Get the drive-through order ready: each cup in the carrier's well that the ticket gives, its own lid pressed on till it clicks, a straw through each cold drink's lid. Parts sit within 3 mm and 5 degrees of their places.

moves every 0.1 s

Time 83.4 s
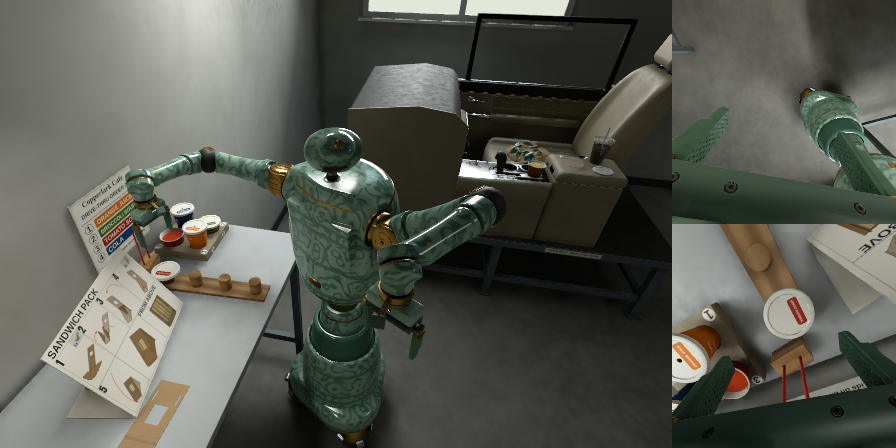C536 R345716525500600500458500409110e383672586 L531680387501600500427500568110e586624434

B506500500
hold
hold
hold
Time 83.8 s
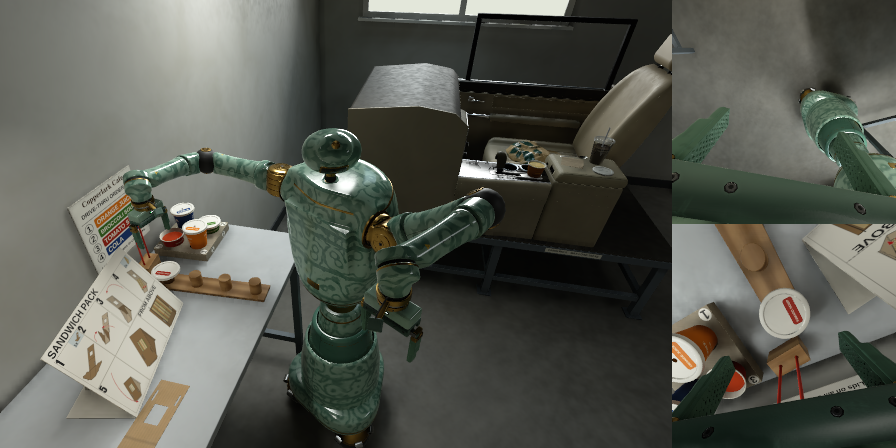C536 R344716524500600500458500409110e382672585 L530680386501600500427500568110e585624433

hold
hold
hold
R500501501
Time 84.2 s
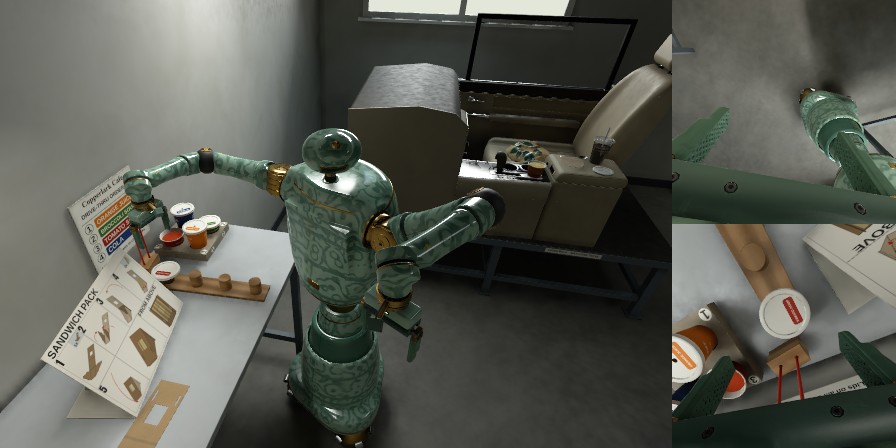C536 R344716524500600500458500409110e382672585 L530680386500600500427500568110e585624433

R501508501
R501518501
R500531502
R500540502
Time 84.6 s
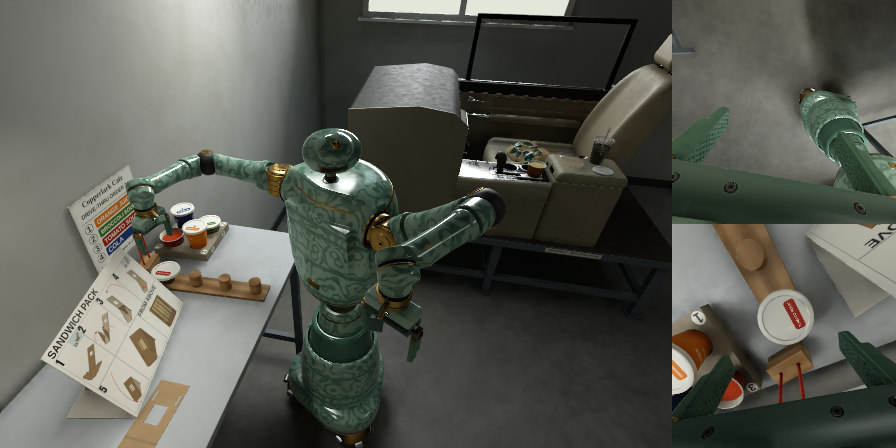C536 R344726525500600501458501409110e382674586 L530680386500600500427500568110e585624433

R501541501
R501536500
R501527500
R500517500
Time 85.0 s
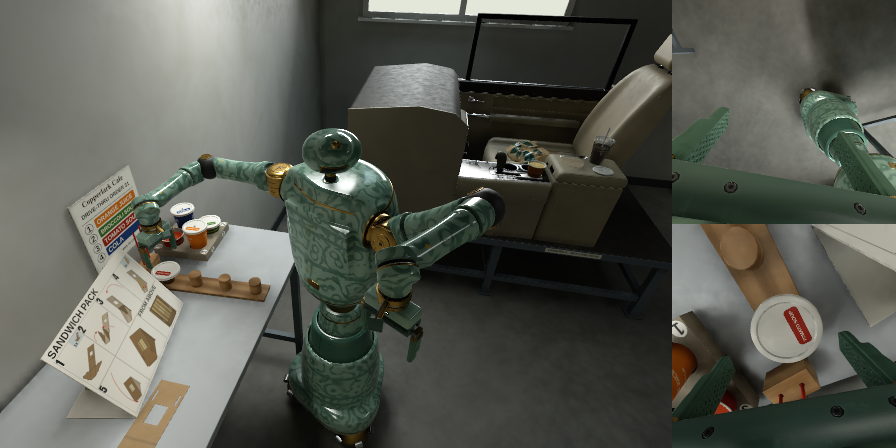C536 R344739525500600501458501409110e382679586 L530680386500600500427500568110e585624433

R501508500499500500500
hold
hold
R500499501
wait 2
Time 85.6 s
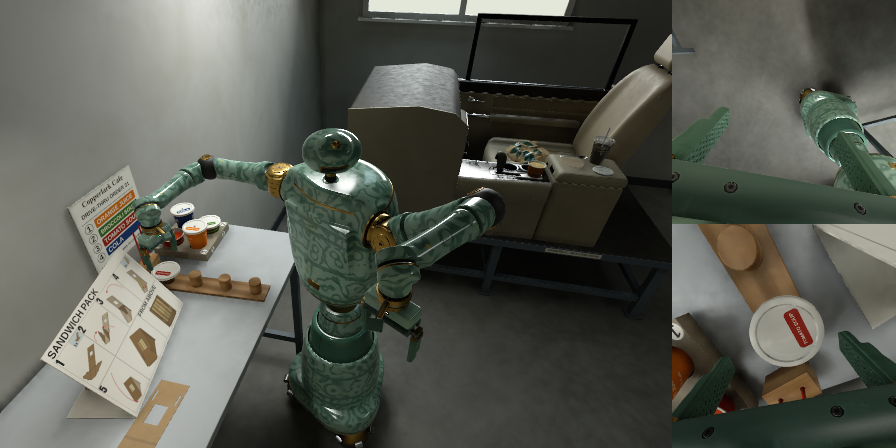C536 R345741525500600500458500409110e382679586 L530680386500600500427500568110e585624433

hold
hold
R500499501
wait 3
R499509499
R498519498
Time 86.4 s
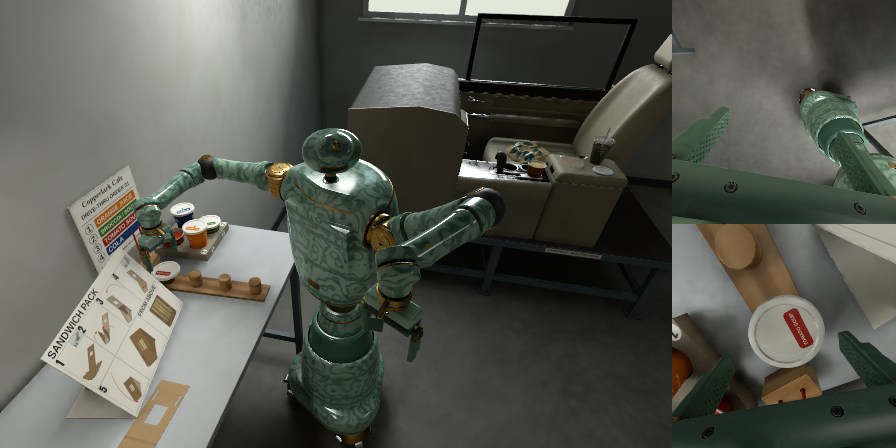C536 R344743525500600500458500409110e382680586 L530680386500600500427500568110e585624433

R498527498
R499528499
R500524500
R500518500
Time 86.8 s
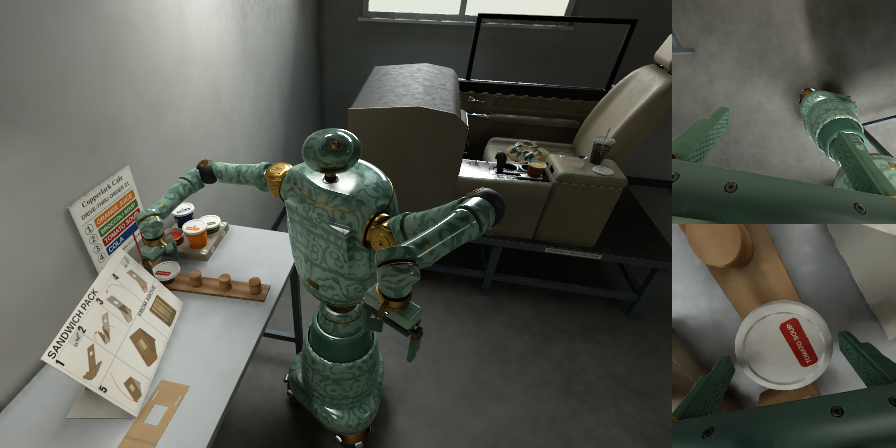C536 R344754524500600500458500409110e382683584 L530680386500600500427500568110e585624433

R500510500
hold
R501500500
R501499500500500500487
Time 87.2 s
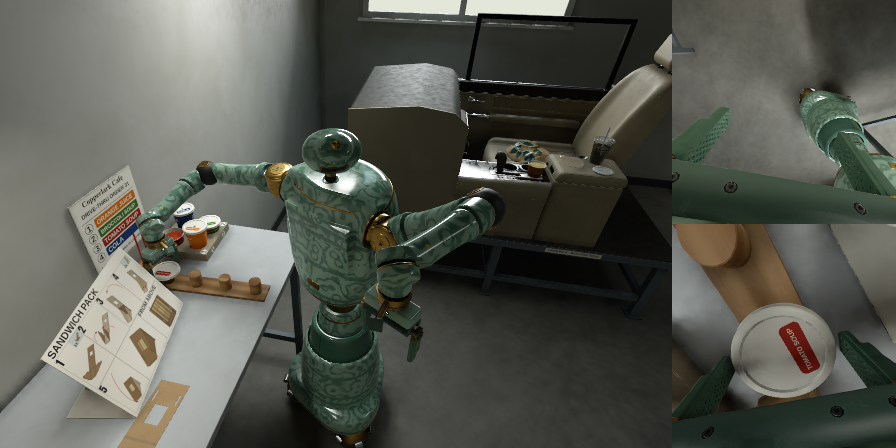C536 R344756524500600500458500409110e381684583 L530680386500600500427500568110e585624433

hold
hold
R500500500
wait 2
R500490501
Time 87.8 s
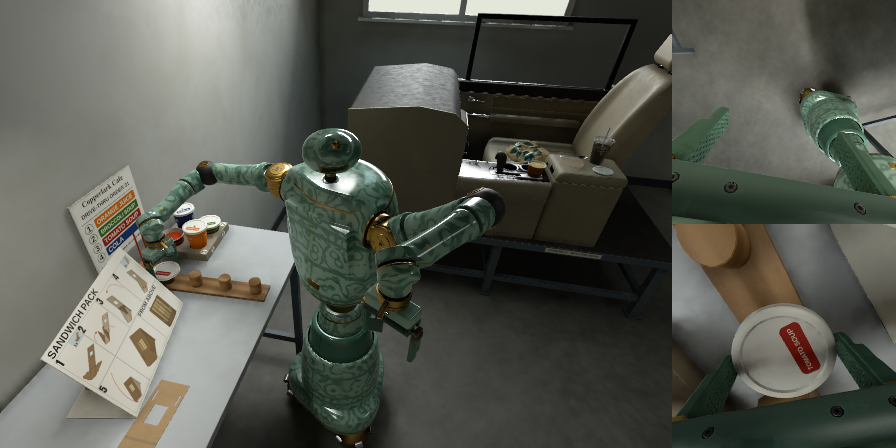C536 R344756524500600500458500409101e381684583 L530680386500600500427500568110e585624433

R500480501
R501466503500501500500
R503456506500502500500
R505454514500503500500
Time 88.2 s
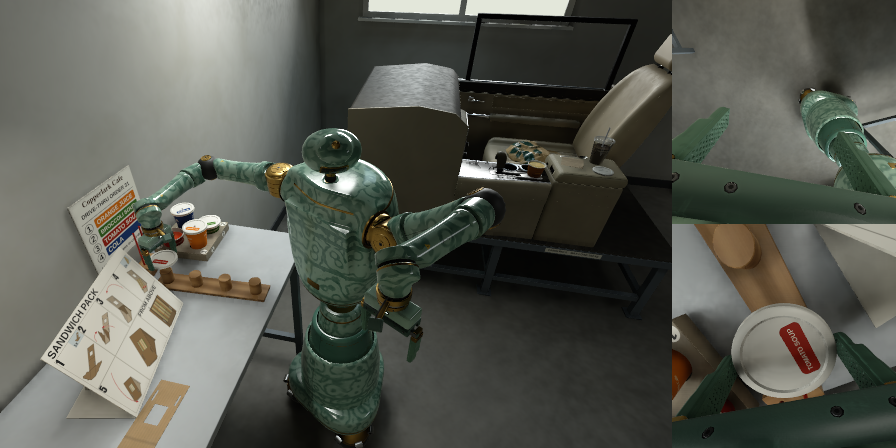C536 R344741526500600499456499410101e382680587 L530680386500600500427500568110e585624433

R508460522501505500500
R511470533500508500500
R513481541500510500500
R512491551500512499500
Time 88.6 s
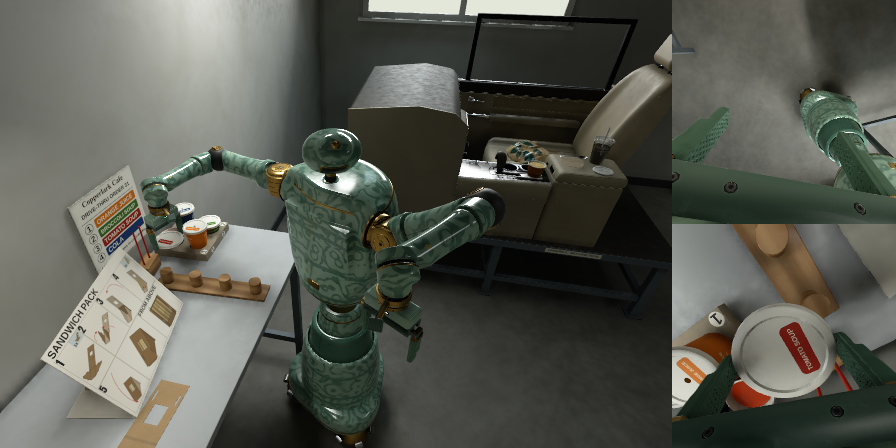C536 R349730540499600499446499416101e389677599 L530680386500600500427500568110e585624433

R508497557501515499500
R496500558500516499500
R483500556500515500500
R471501551501514500500
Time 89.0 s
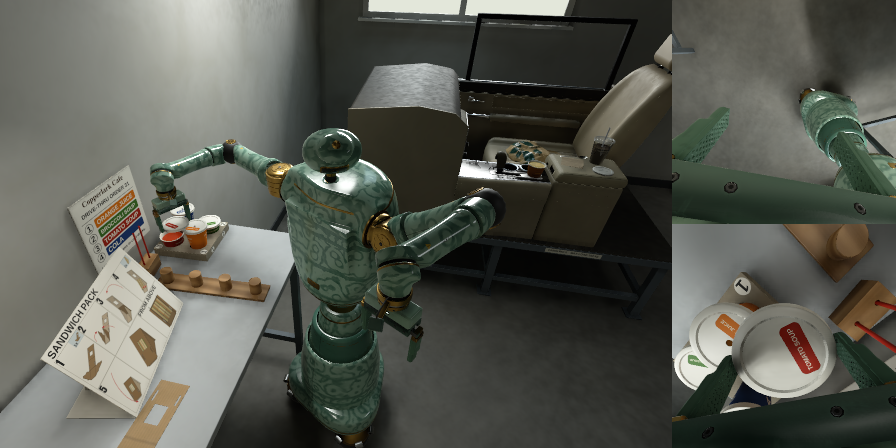C536 R346729564500600499429499430101e399675612 L530680386500600500427500568110e585624433

R465502544501514500500
R467505535501512501500
R473507527501509501500
R482510518501505501500
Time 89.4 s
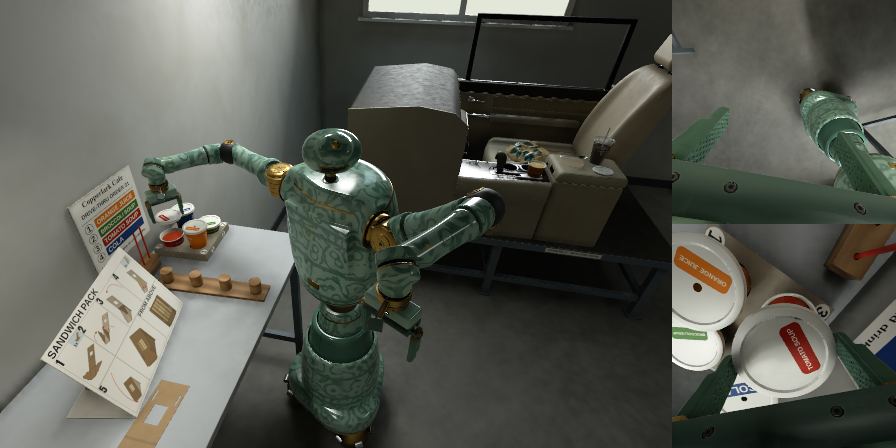C536 R333732578500600500418500442101e398675611 L530680386500600500427500568110e585624433

R490511509500502501500
R496507503
hold
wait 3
R500500499
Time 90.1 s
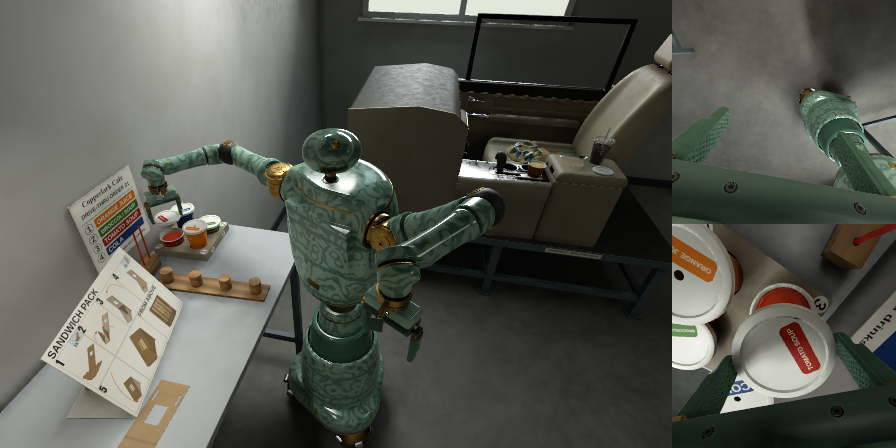C536 R331734580499600500418499443101e397676610 L530680386500600500427500568110e585624433

hold
hold
R501500500
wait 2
R502506497
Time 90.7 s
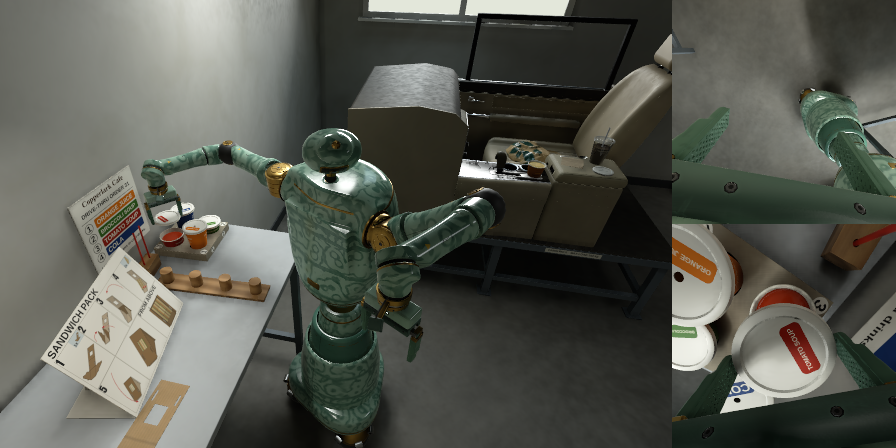C536 R332734579499600500418499443101e397676610 L530680386500600500427500568110e585624433

R503514493
R504519492
R503520494
R502519497
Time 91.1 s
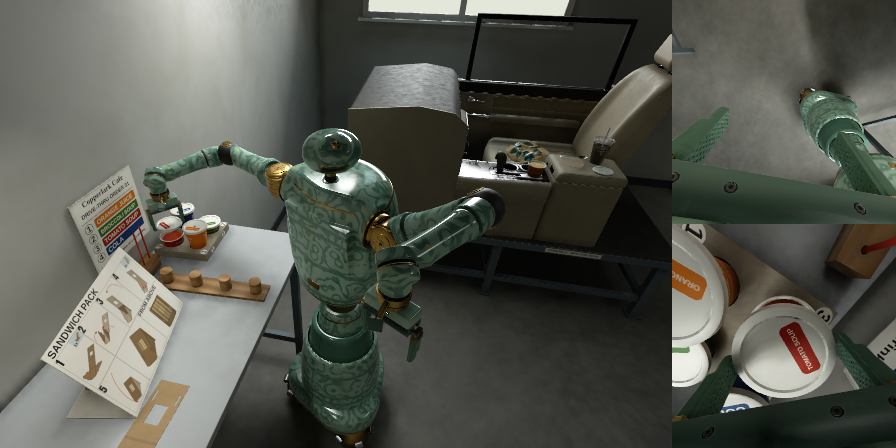C536 R333742577500600500418500443101e397676609 L530680386500600500427500568110e585624433

R502518498
R501517499
R501516500
R501514500
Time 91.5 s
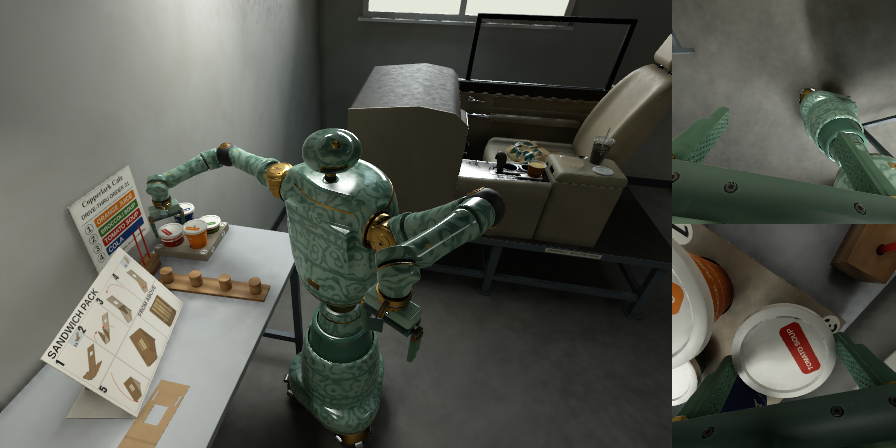C536 R333749576500600500418500443101e396677608 L530680386500600500427500568110e585624433

R501512500
R500507500
hold
hold
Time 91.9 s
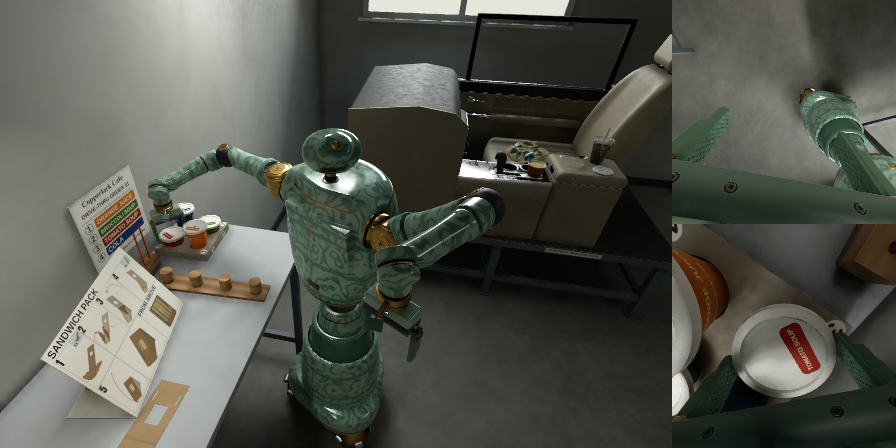C536 R333753576500600500418500443101e395677608 L530680386500600500427500568110e585624433

hold
hold
hold
hold
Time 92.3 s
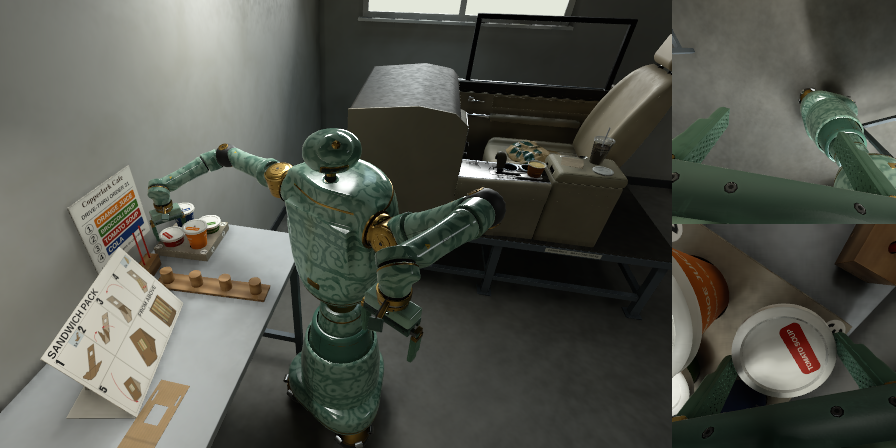C536 R333753576499600500418500443101e395677608 L530680386500600500427500568110e585624433

R500500500500501500510
hold
R500500500500500500500
hold
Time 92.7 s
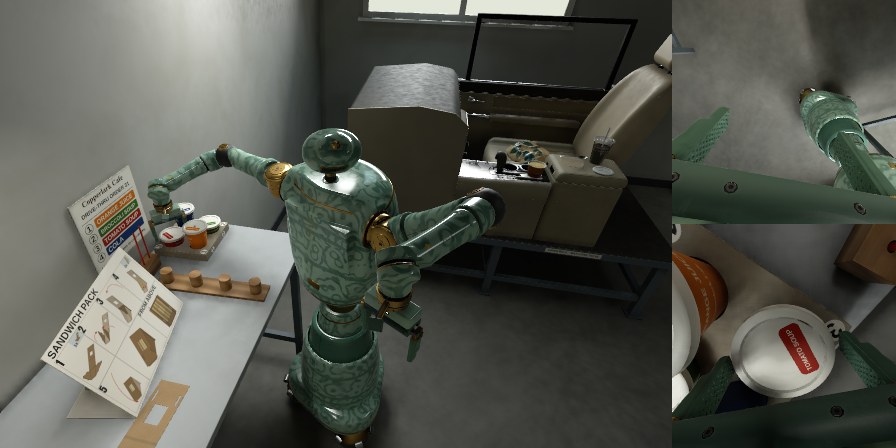C536 R333753576499600500418500443110e395678608 L530680386500600500427500568110e585624433

R500496501
R500488500
R500485500
R500490501
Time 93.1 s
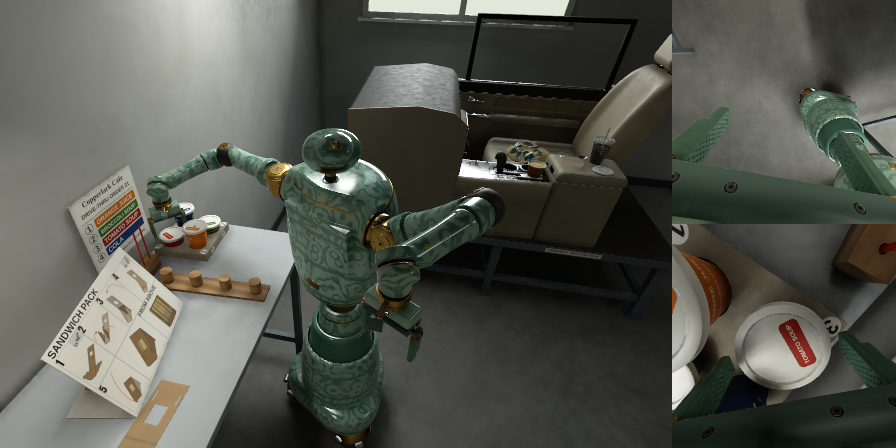C536 R333749576499600500418499443110e396677608 L530680386500600500427500568110e585624433

hold
hold
R500500500500500500464
hold
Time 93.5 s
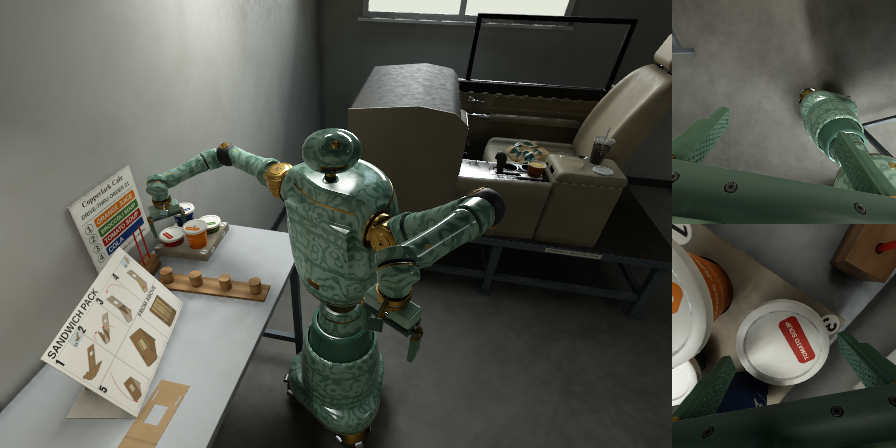C536 R333748576499600500418500443093e396677608 L530680386500600500427500568110e585624433

hold
hold
hold
R500503500
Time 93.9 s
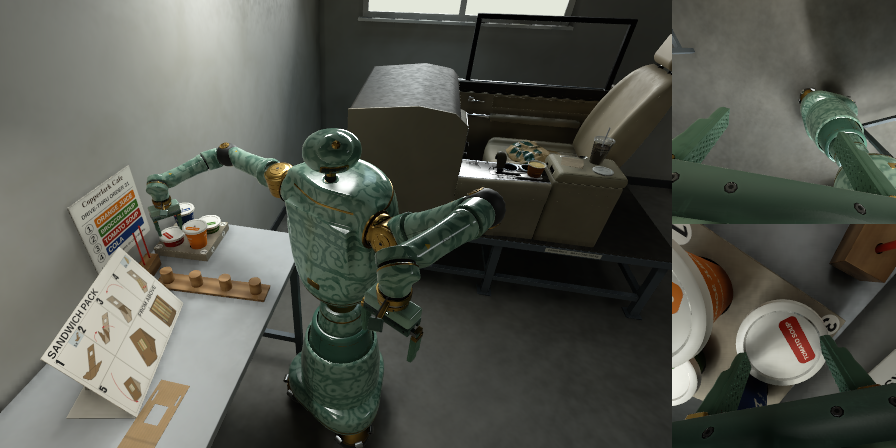C536 R333748576499600500418500443074e396677608 L530680386500600500427500568110e585624433

R500507500
R500508500
R500507500
R500508501
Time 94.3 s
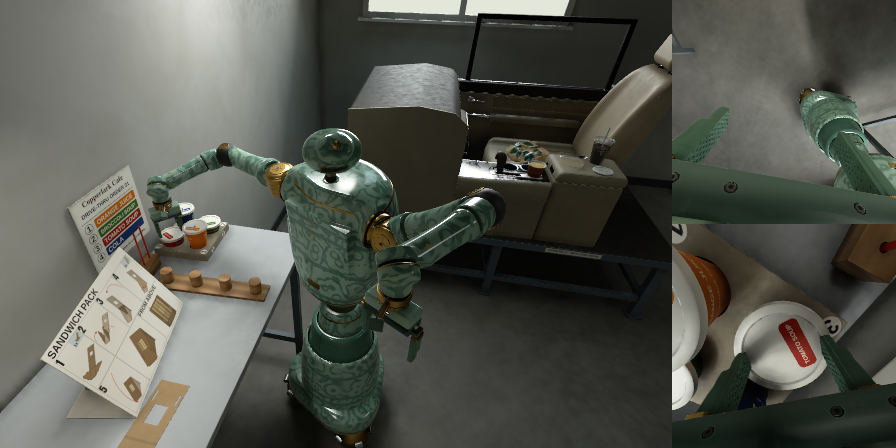C536 R333750576499600500418499443074e396677608 L530680386500600500427500568110e585624433

R500510501
R500510501
hold
hold
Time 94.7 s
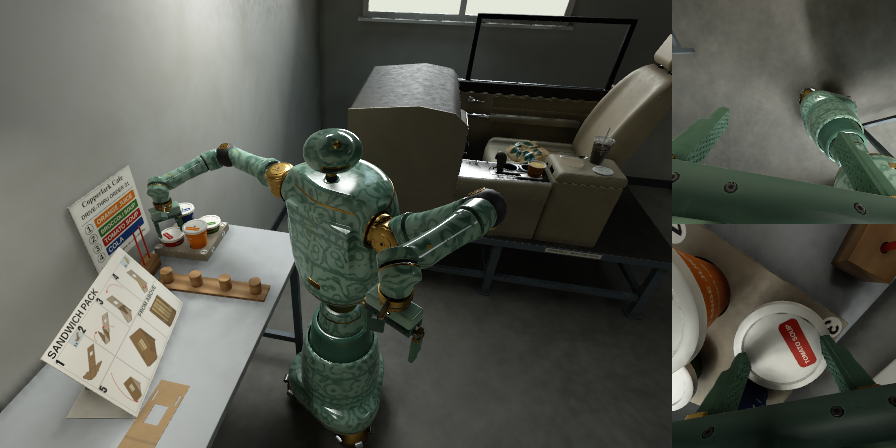C536 R333750576499600500418499443074e395677608 L531680386500600500427500568110e585624433

R500500501
R499488499500499500500
R496471492500496500500
R493458483500493500500
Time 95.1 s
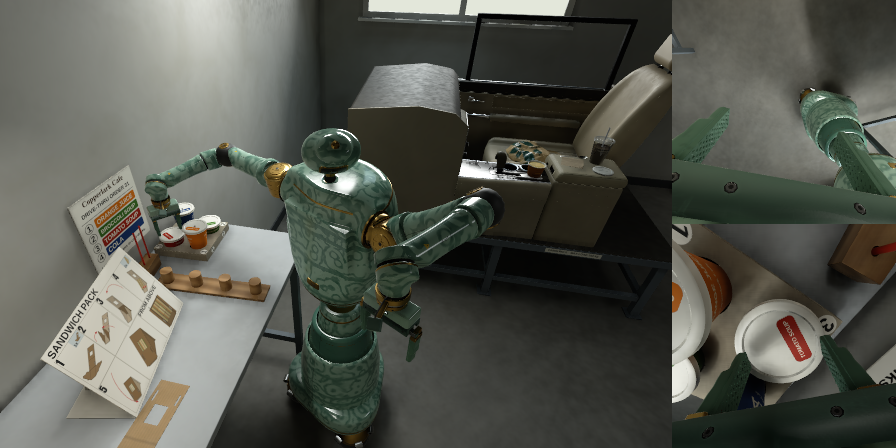C536 R332745575500600500419500441074e396677608 L530680386501600500427500568110e585624433

R488454472500490500500
R484454465500487500460
R482456461500484499460
R482457460500484499460e476492462
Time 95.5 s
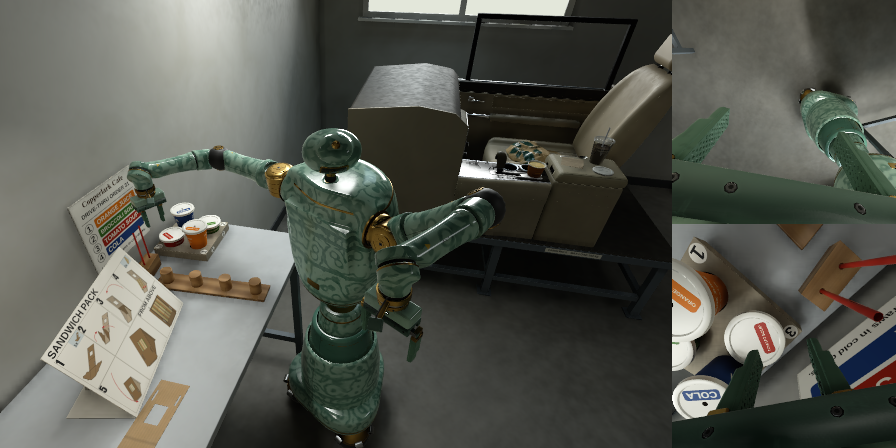C536 R326726561500600500431500428034e388677598 L530680386501600500427500568110e585624433

R484462462500485500484e479490461
R486468468501488501500e484487466
R490480478501491500500e489490473
R492486485500494500500
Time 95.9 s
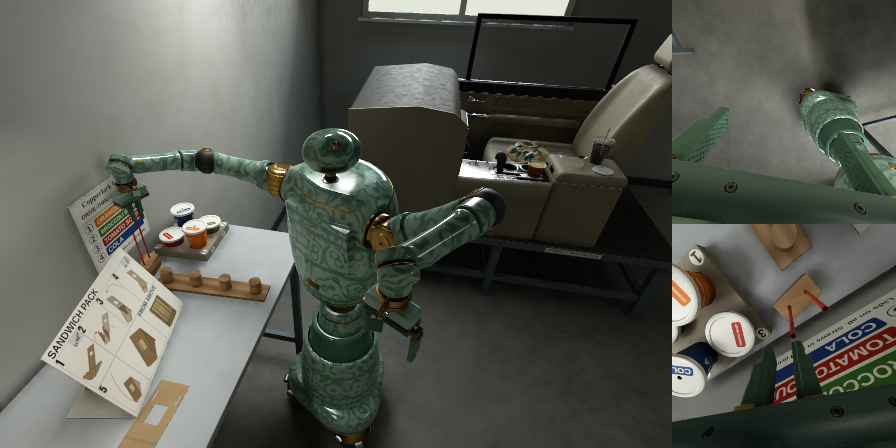C536 R320713548500600500445500416018e381672584 L530680386500600500427500568110e585624433

R497494493500497500500
hold
hold
hold
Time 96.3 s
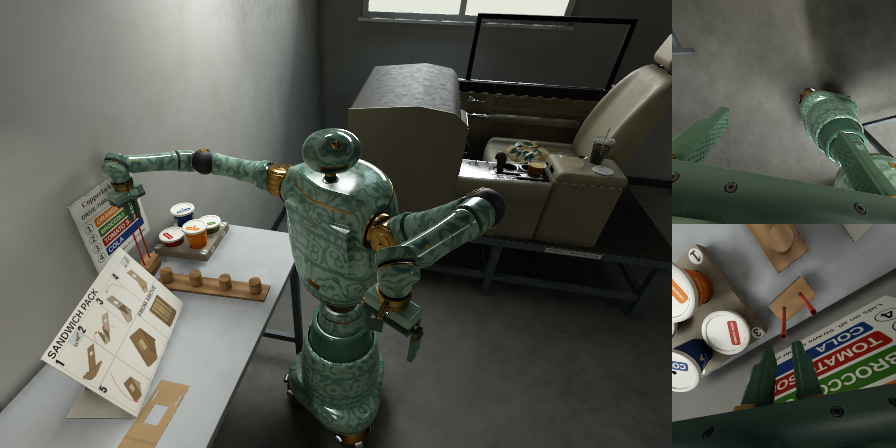C536 R320711546500600500448500415018e381671582 L530680386500600500427500568110e585624433

hold
hold
hold
R500500501
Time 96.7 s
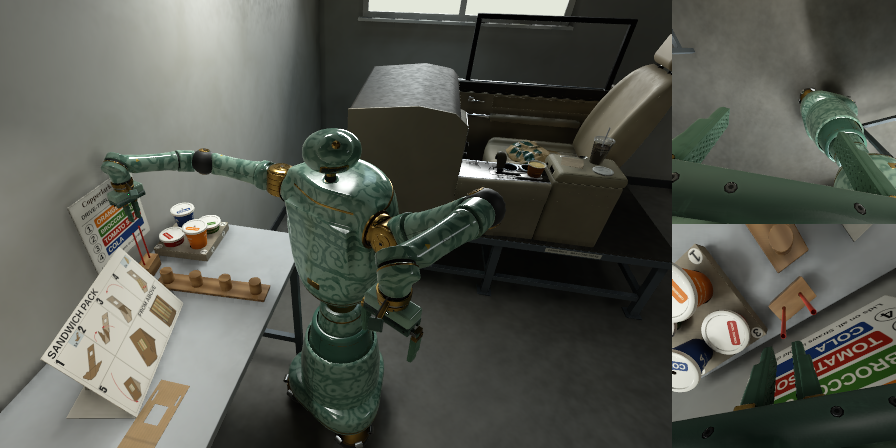C536 R320711546500600500447500415018e381671582 L530680386500600500427500568110e585624433

hold
hold
hold
R503507499
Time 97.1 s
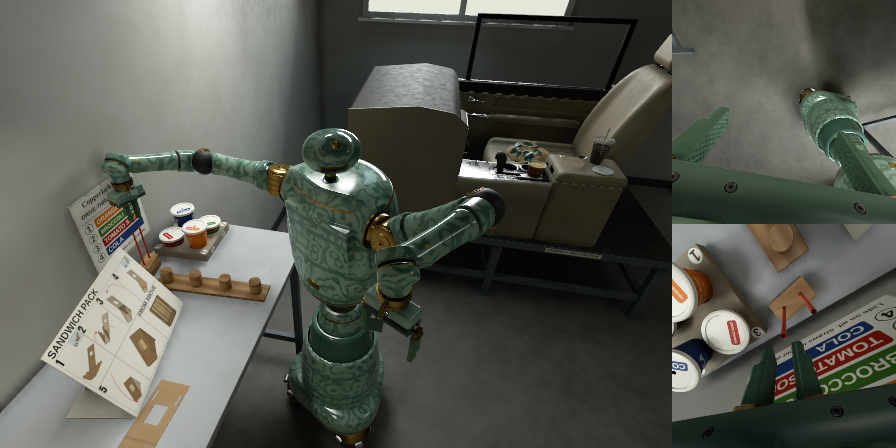C536 R319712546500600500447500415018e381671582 L530680386500600500427500568110e585624433

R504515497
R504521497
R503524498
R502526499499500501500
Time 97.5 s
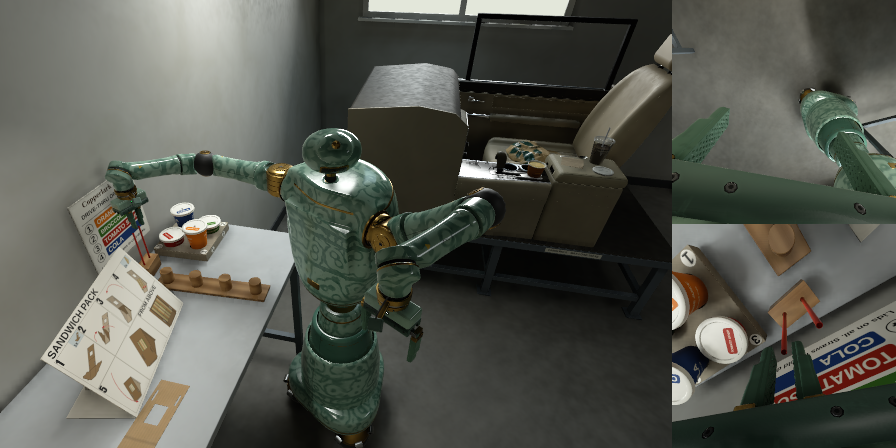C536 R321720545500600500447501415018e381675584 L530680386500600500427500568110e585624433

R501524500
R500520501
R500515500
R500508500
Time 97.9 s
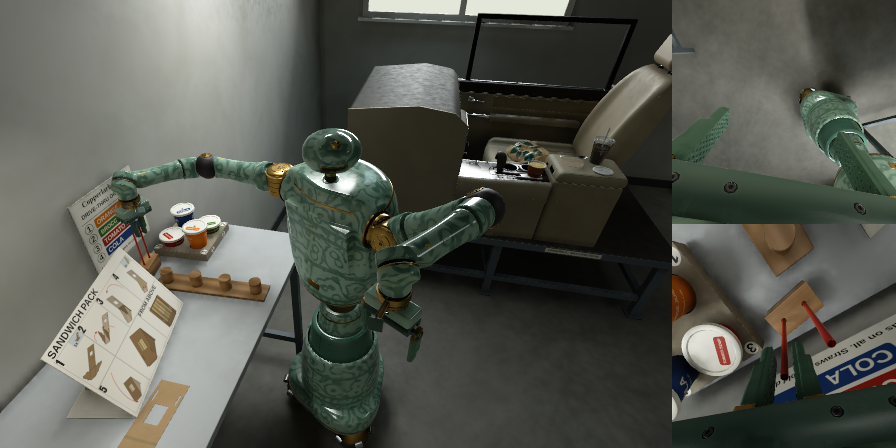C536 R321729545500600500447499415018e382678585 L530680386500600500427500568110e585624433

hold
hold
hold
hold
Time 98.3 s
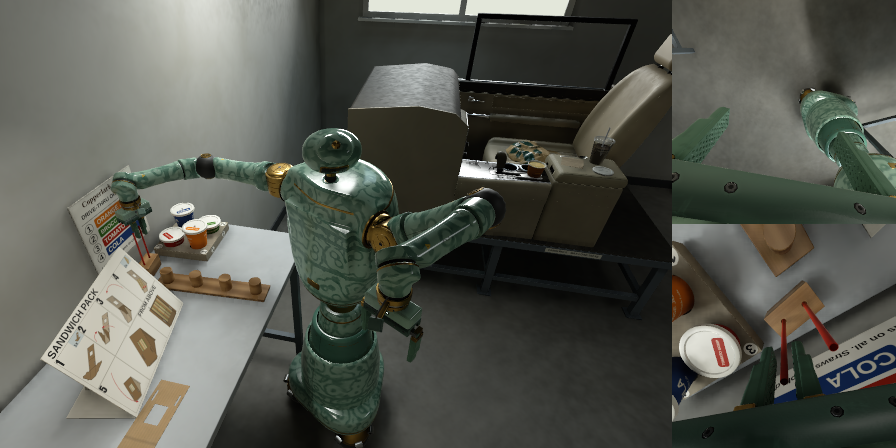C536 R321729545499600500447499415018e382678585 L530680386500600500427500568110e585624433

R501499500500500500489
hold
R500500500
hold
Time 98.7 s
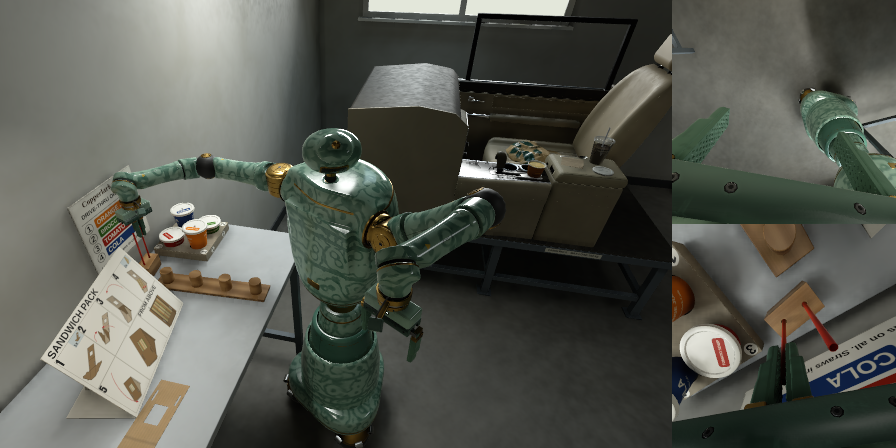C536 R321729545499600500447499415006e382678585 L530680386500600500427500568110e585624433

hold
hold
R500490500
R500478501
